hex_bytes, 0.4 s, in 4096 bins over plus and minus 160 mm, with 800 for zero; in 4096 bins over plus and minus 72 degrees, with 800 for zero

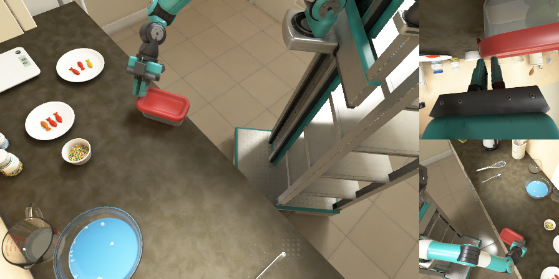R -172 697 550, -22 65 -73, 96 0 -29, 11. Camera 1696, 7 87 48, 100 -8 0

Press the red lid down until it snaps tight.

7D47FA7D6800800800FFF
